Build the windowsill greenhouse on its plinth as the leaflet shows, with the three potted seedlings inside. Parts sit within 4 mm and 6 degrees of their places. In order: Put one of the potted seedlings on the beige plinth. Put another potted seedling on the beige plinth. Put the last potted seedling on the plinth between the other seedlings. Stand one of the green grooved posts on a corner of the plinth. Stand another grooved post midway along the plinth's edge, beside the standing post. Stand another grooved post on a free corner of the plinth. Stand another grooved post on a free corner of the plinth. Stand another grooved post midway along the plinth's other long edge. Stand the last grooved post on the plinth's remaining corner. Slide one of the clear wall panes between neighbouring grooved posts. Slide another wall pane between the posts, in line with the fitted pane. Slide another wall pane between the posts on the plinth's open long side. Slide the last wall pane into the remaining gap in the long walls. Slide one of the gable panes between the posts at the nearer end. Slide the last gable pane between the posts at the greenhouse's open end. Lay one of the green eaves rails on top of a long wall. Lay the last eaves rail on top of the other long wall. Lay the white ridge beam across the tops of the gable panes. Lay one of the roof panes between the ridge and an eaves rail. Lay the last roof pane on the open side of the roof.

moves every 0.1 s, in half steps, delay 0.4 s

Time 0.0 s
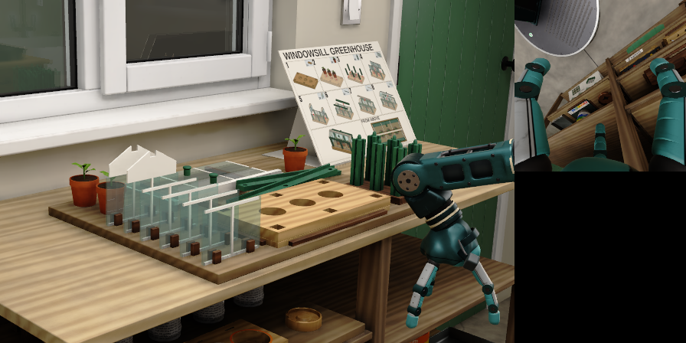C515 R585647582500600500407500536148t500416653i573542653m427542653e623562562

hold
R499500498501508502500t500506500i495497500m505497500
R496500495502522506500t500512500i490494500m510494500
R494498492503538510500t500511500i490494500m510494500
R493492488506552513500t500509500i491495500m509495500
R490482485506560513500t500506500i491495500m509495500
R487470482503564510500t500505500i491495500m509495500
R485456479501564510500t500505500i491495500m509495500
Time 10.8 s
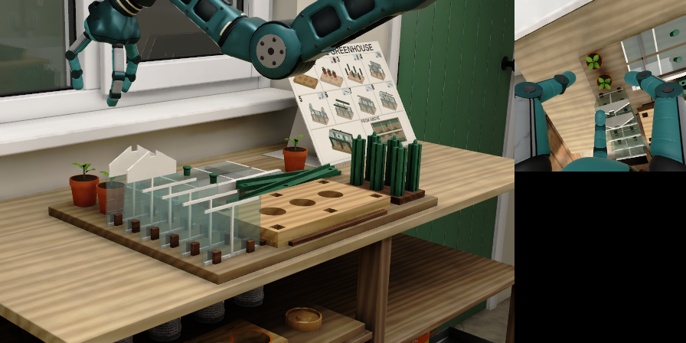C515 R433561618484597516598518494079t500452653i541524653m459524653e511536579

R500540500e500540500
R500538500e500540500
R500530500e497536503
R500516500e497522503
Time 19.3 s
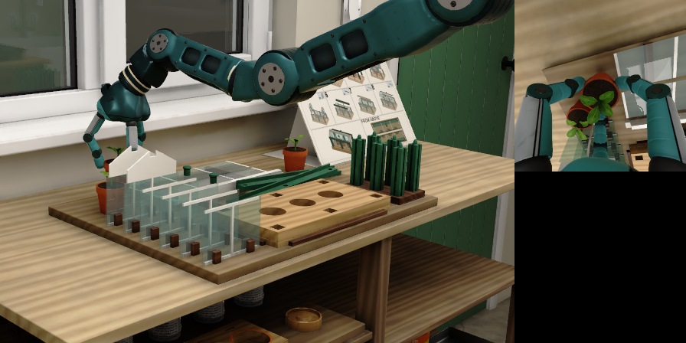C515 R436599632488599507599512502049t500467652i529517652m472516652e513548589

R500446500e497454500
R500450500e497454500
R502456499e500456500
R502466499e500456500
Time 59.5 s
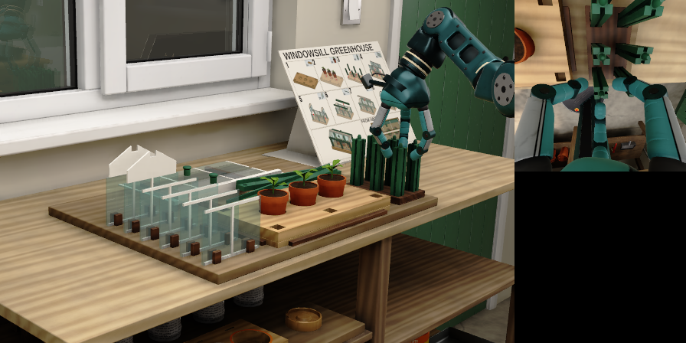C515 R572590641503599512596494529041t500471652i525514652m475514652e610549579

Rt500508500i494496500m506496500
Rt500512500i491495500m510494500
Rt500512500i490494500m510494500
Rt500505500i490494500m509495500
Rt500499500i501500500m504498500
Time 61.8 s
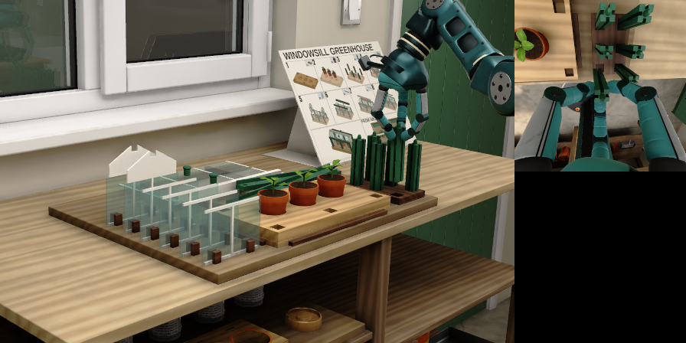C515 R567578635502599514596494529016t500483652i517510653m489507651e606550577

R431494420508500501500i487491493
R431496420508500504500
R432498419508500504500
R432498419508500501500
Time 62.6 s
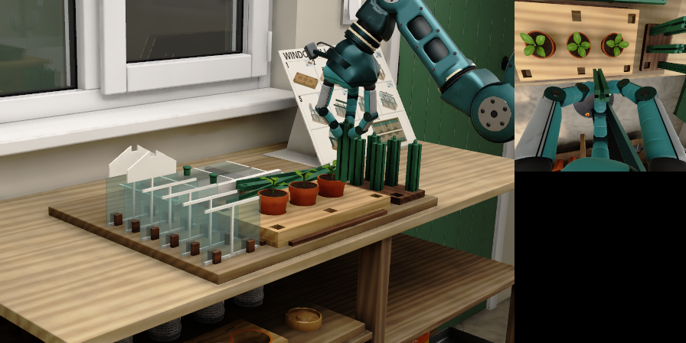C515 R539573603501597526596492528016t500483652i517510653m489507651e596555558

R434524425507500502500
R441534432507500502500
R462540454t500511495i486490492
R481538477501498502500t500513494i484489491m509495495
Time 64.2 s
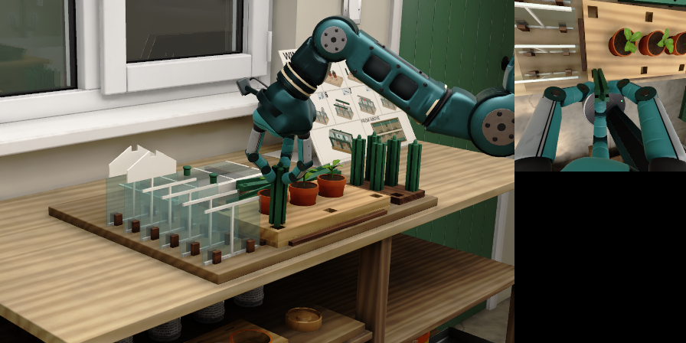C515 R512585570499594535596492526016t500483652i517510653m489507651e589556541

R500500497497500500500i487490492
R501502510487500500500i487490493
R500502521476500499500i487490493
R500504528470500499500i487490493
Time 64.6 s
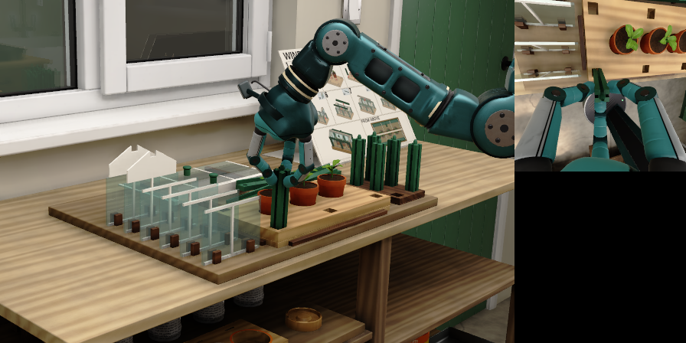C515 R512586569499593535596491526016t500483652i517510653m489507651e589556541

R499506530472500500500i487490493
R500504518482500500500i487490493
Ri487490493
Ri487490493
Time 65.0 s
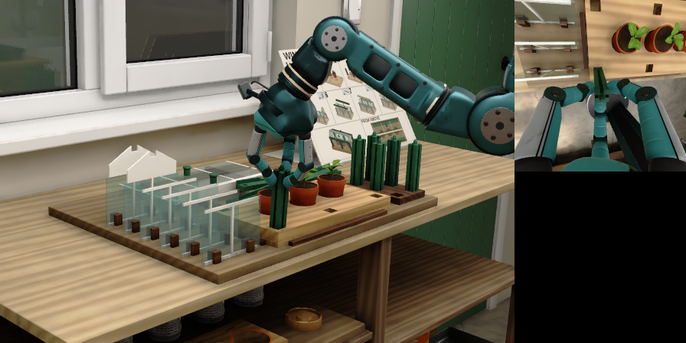C515 R512586571499596527596494527016t500483652i517510652m489507651e588555544

Ri487490493
R500500500i487490493
R500508503i487490493
R499514506i487490493
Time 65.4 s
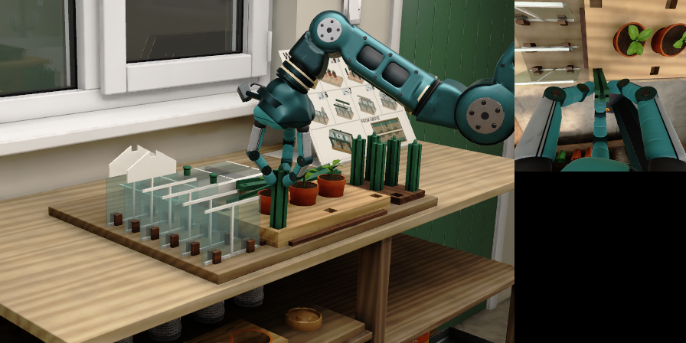C515 R512587574499599513596497528016t500483652i517510652m489507651e586553549

R500514503i487490493
R500510500i487490493
Ri487490493
Ri486489492
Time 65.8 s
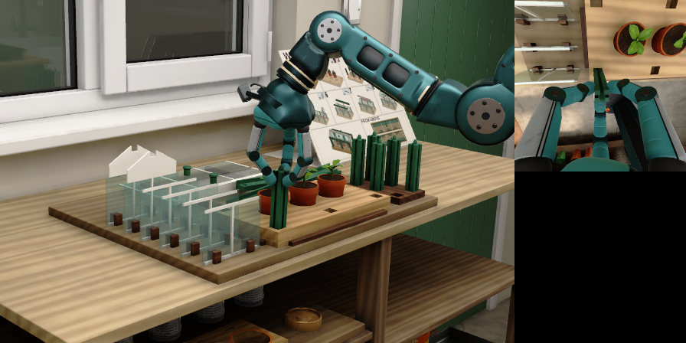C515 R512588574499599513596497528016t500483652i517510652m489507651e586553549

R501504502t500513494i485488491m508496496
Rt500514493i483487490m510495495
Rt500511495i487490493m508496496
Rt500504499i495497498m502499499
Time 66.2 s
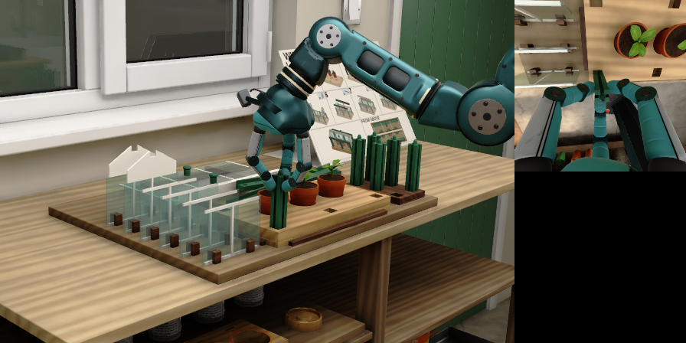C515 R512589575499599513596497528016t500483652i517510652m489507651e587554549

Rt500499500i501500500m499500500
Rt500499500i501501500m498501500
Rt500498500i501501500m498501500
Rt500498499i502501499m497502500
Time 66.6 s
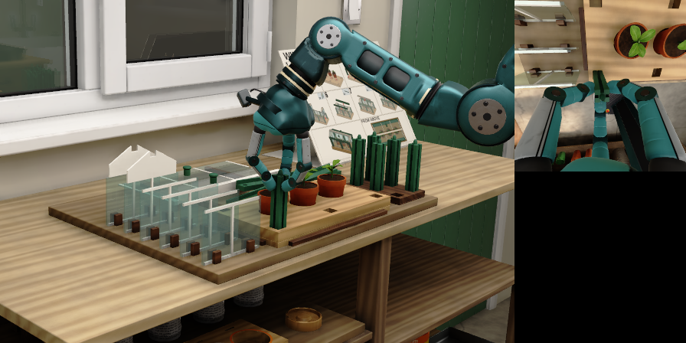C515 R512589575499599513596497528016t500483653i517510652m489506651e587554549

Rt500494500i505503500m494504501
Rt500489500i508505500m489506501
Rt500491500i506504500m490506501
Rt500495500i503501500
hold
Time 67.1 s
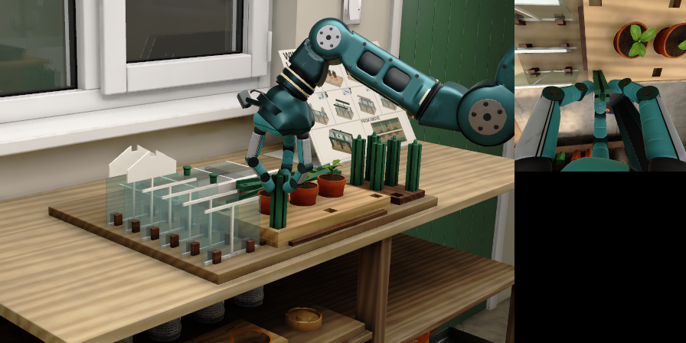C515 R512590575499599513596497528021t500480653i519511653m487508651e587554549

hold
R499498498
R500484497
R502468496
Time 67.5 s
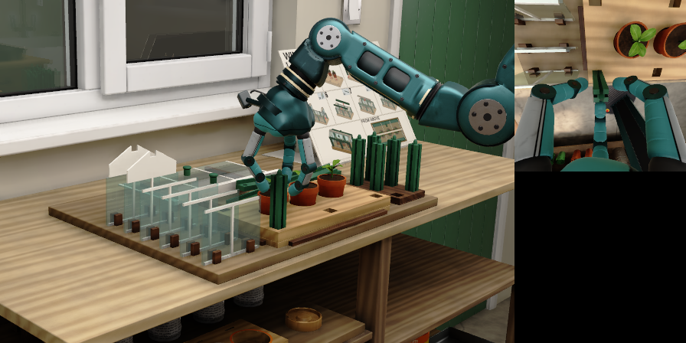C515 R512590575499599513596497528041t500471653i526515652m476514652e587554549

R503456500
R511452509
R527452535
R544454559499500498500
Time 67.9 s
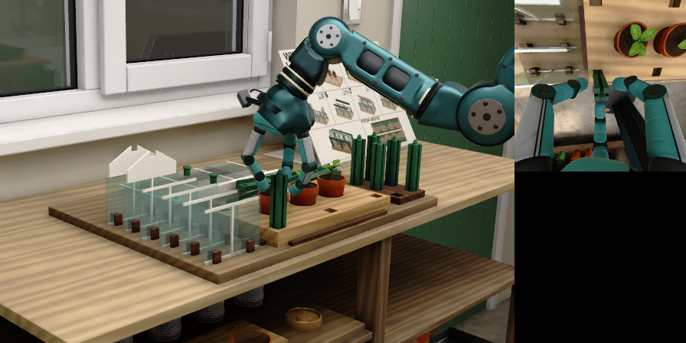C515 R512589575499599513596497528042t500470653i526515653m475514652e587553549

R553464576499500496500
R556476583499500496500
R556484586499500496500
R556488586499500496500
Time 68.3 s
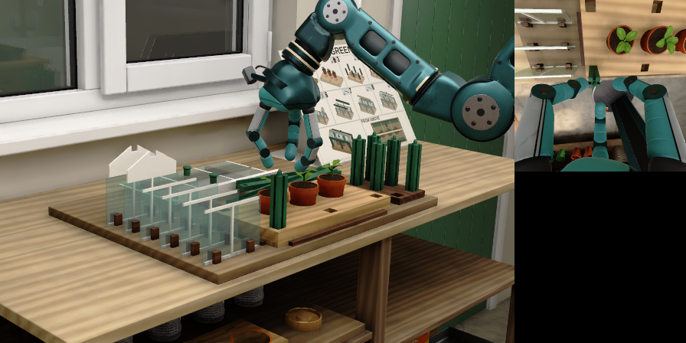C515 R515579577499599513596497528042t500470653i526515653m475514652e585552551

R556492586499500496500
R557496588497500497500
R557498588497500497500
R557500588499500496500
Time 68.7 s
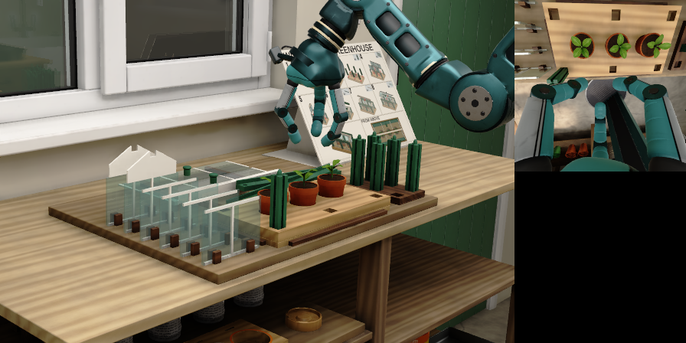C515 R527573595501599512596495528042t500470653i526515653m475514652e588551560

R556502586499500496500
R556504586499500496500
R556508586
R556516583500500497500
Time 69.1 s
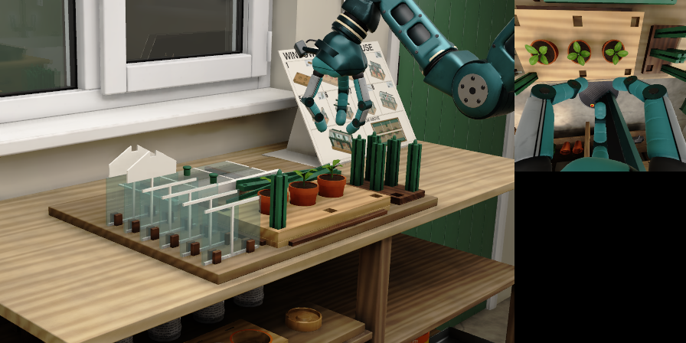C515 R539571614504599511596494528042t500470653i526515653m475514652e592548571

R553526579500500497500
R547534572500500497500
R534538550
R519536526
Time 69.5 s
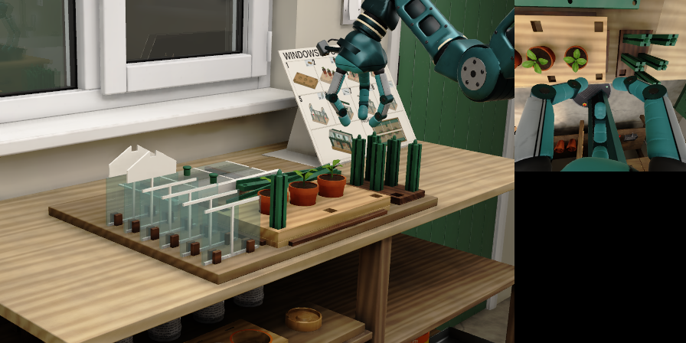C515 R552573633506599510596491528042t500470653i526515653m475514652e596543582

R506522508
hold
hold
hold
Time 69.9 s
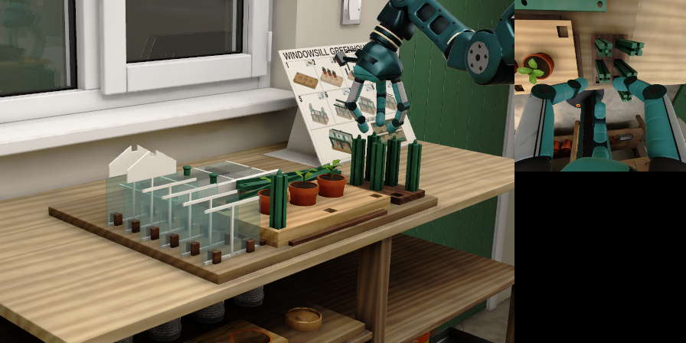C515 R562579648508599509595490528042t500470653i526515653m475514652e600538590

R501522502499502498500
R503542503
R503542503500502500500
R503532503
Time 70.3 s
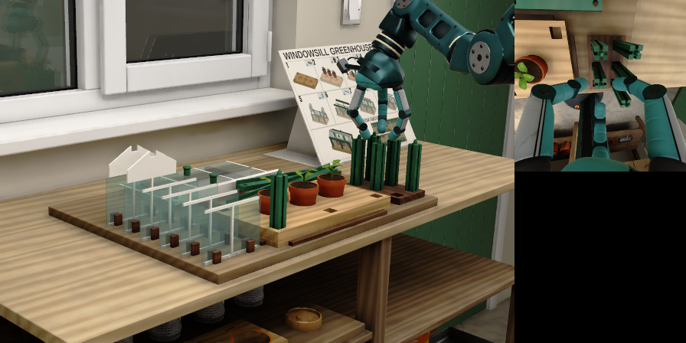C515 R563582649508599509595490528042t500470653i526515653m475514652e601538590

R501518502
hold
hold
hold
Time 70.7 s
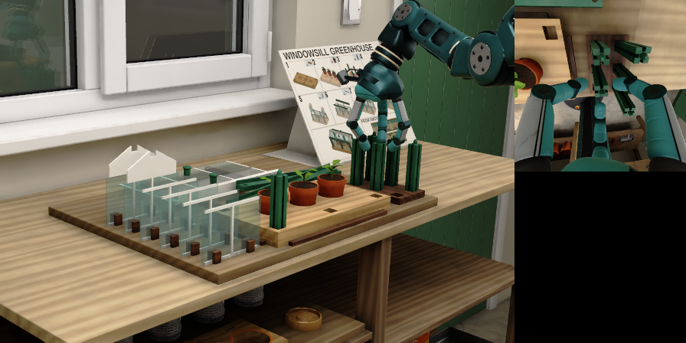C515 R563589649509599508596489527042t500470653i526515653m475514652e601538589

Rt500506500i495497500m504498501
Rt500512500i490494500m509495501
Rt500513500i489494500m510494500
Rt500511500i489494500m511494500
Rt500504499i495497498m505497498
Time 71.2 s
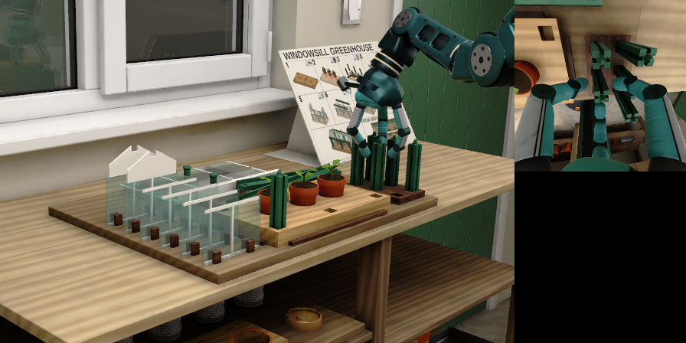C515 R563591650508599509596489527040t500472653i525514653m476514652e602539589

Rt500507496i490494494m508495495
Rt500512492i484491489m512493491
Rt500513493i484491490
Rt500510495i487492493m507496496
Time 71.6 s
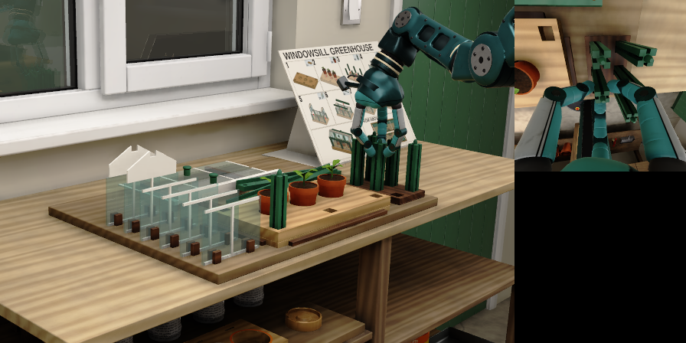C515 R563591650508599509596490527020t500482654i517510654m486508653e602539589

Rt500508496i490494495m504498498
R502498499
hold
Ri490493494
R500492500
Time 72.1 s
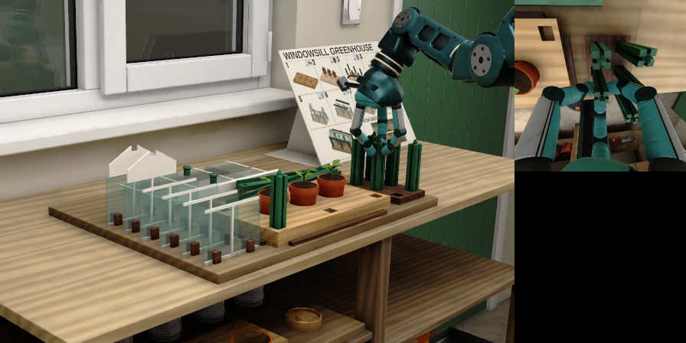C515 R563591650508599509596490527016t500482652i516509652m488507650e602539589

R500478500
R498466494
R493460482502500499500
R484466459503498497500
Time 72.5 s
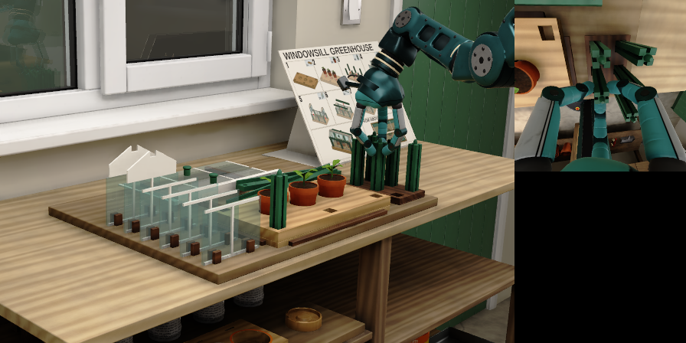C515 R563591649508599509596490527017t500482652i516509652m488507650e602539589

R474476431504498499500i490493495m504497498
R465484412507498499500t500509496i489492494
R462488404510498499500i489492494
R460492403512498498500t500511495i488491493m506496497
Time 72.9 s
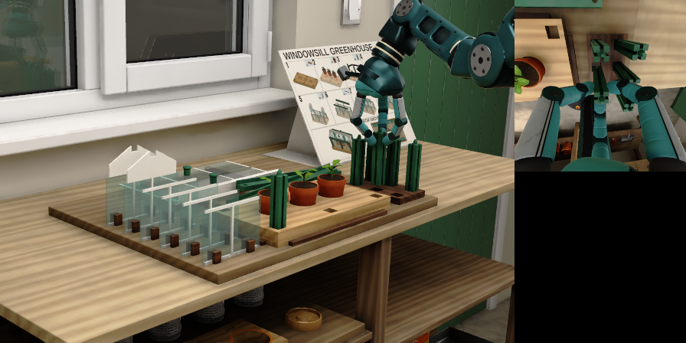C515 R562584647509599510596489527017t500482652i516509652m488507650e601541587

R459494404512498498500t500512494i486490492m508495496
R456496409511498501500t500509496i490492495m503497499
R451498410513500503500i490492495
R447502414513500503500i490492495
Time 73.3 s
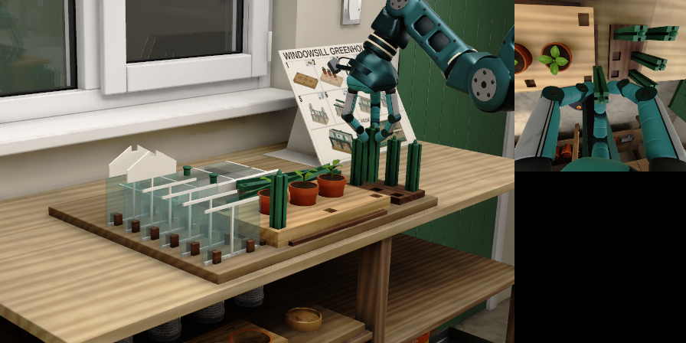C515 R555580628509598517595487528017t500482652i516509652m488507650e599550572

R445508421511502504500i490492494
R450514437508502504500i490492494
R463520458507500502500i490492494
R479520478i490492495
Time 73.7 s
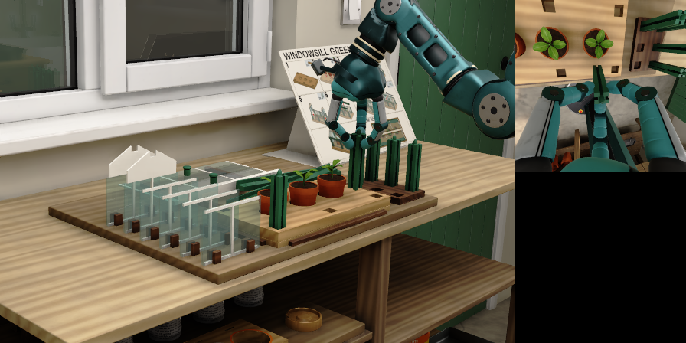C515 R546579611509596525595485527017t500482652i516509652m488507651e598555561

Ri490492495
Ri490491495m503497498
Ri490491494m503497498
R500500500i490491494m503497498
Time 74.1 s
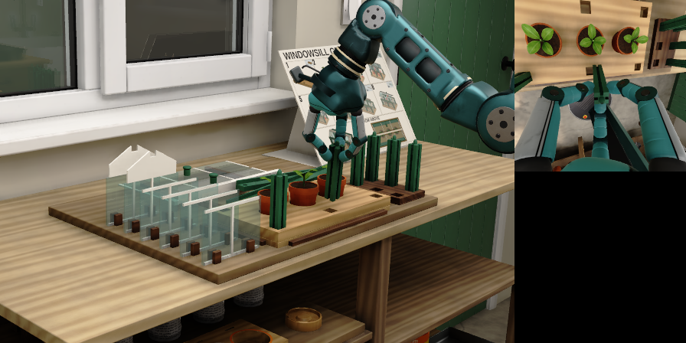C515 R535583597507594532595484525017t500482652i516509652m488507651e597557551

R502502499497502500500i490491494m503497498
R503504497492502499500i490491494m503497498
R506506498490502501500i490491494m503497498
R503508500494500499500i490491495m503497499
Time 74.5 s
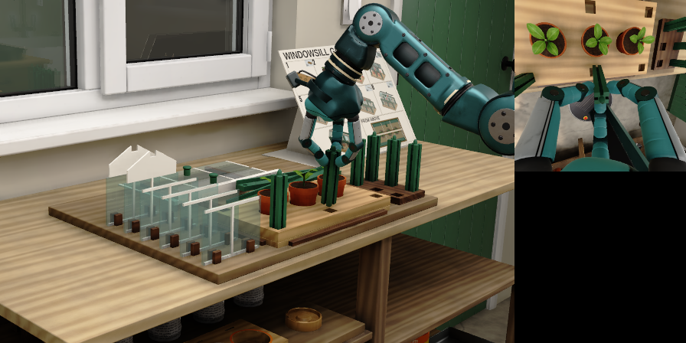C515 R535584596507594532595485525017t500482652i516509652m488507651e597558551

R502506499i490491494m502498499
R499502496i490491494m502498499
R499502493i490491494m503497499
R499502493i490491494m503497498
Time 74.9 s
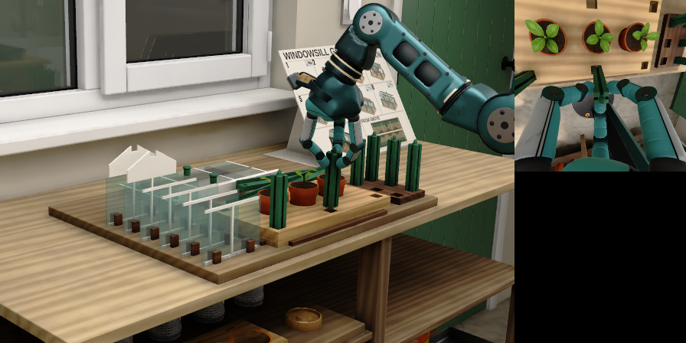C515 R535584596507596528596486525017t500482652i516509652m488507651e597557552

R501500502493500501500i490491494m503497498
R500500516482500500500i490491494m502497498
R499504527473500499500t500510495i490491494m502497498
R498508533470500499500i491491494m502497498
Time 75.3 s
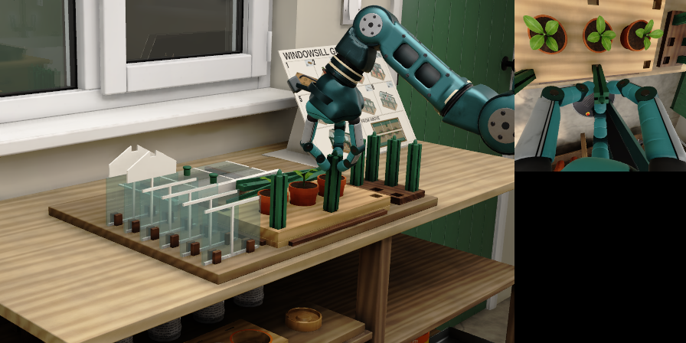C515 R536585595508596527596485525017t500482652i516509652m487507651e597558552

R501506526476500499500i490491494m503497499
R501500510487500500500i490491494m503497499
R500498500i490491494m503497499
Ri490490494m502497498
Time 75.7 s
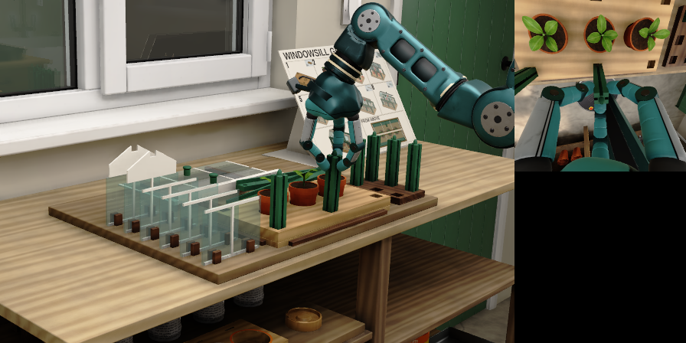C515 R536586597508598516596488527017t500482652i516509652m487507651e595555557

Ri490490494m502497498
R500504500i490490494m502497498
R500512503i490490494m502497499
R500516503i490490494m502497499
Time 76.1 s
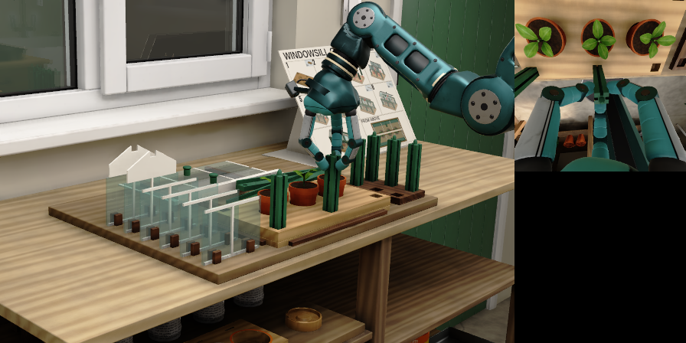C515 R535587600508600504596491528017t500482652i516509651m487507651e593553562

R501512502i490490494m502497499
R501508502i490490494m503497499
Ri490490494m503497499
R500500500i490490494m502497499
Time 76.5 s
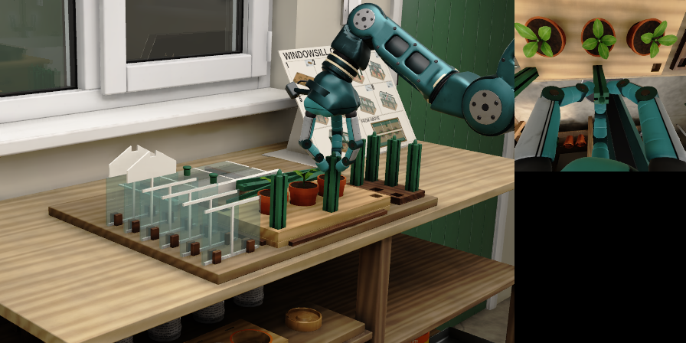C515 R535588600508600505596491528017t500482652i516509651m487507651e594553562

Rt500511495i489490493m503497498
Ri489490493m503497498
Rt500505498i495495497m501499499
Rt500499500i500500501m500500501
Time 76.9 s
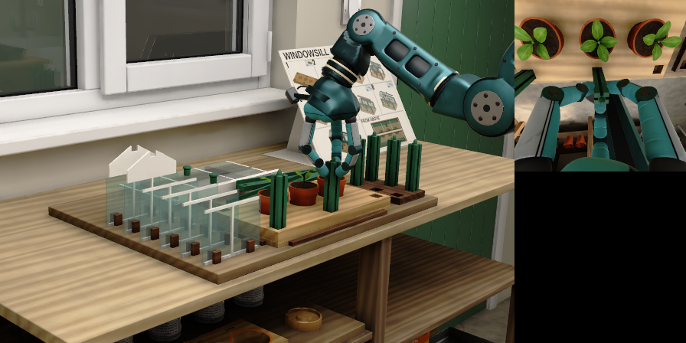C515 R536590601508600505596491528017t500482652i516509651m487507651e594553562

Ri501500500m499501500
Rt500499500i501501500m498501500
Rt500498500i502501500m498501500
Rt500497500i502501500m497502500
Rt500491500i508504500m490506501
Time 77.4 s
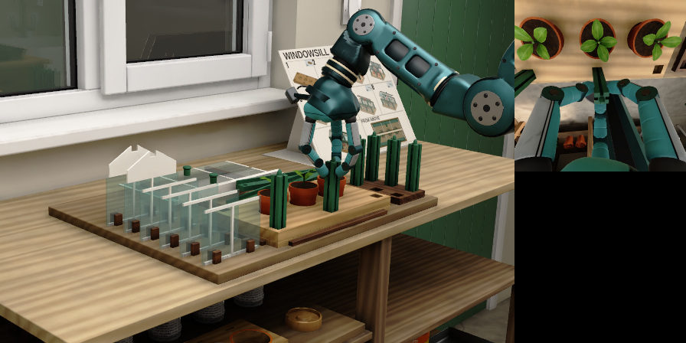C515 R536590601508600505596491528019t500482652i517510652m487507651e594553562

Ri507504500
Ri505503500m492505501
hold
R499492498
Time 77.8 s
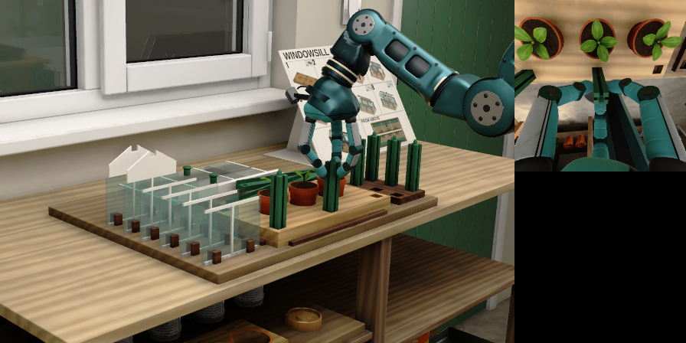C515 R536590601508600505596491528025t500478652i519511652m485509651e594553562

R497476500
R497458503
R501448507
R509446529501500502500
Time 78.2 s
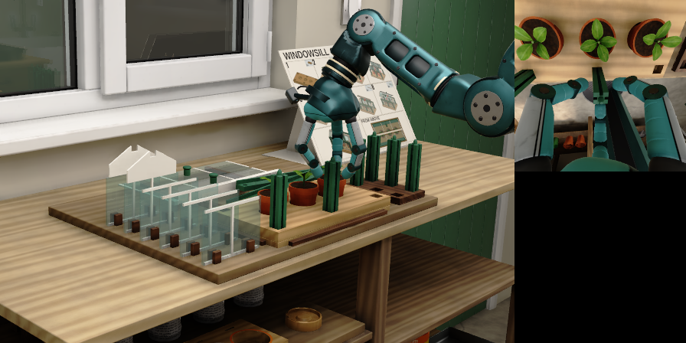C515 R536590601508600505596491528041t500471652i525515652m476514652e594553562

R518448563
R528458586503500500500
R532472598504500502500
R536484603504500502500
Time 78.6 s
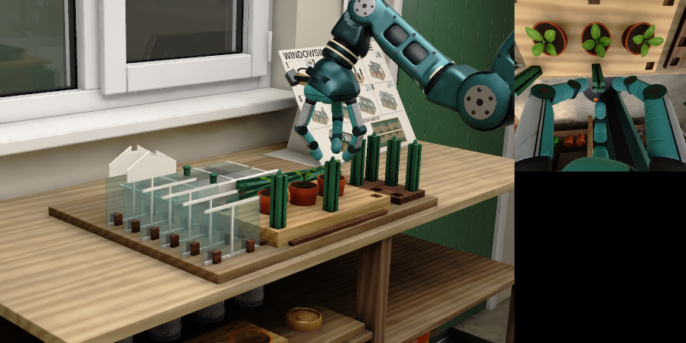C515 R535580602508600505596491528041t500471652i525515652m475514652e592551564

R537490604504500502500
R536498603505500503500
R536506603505500503500
R535516598
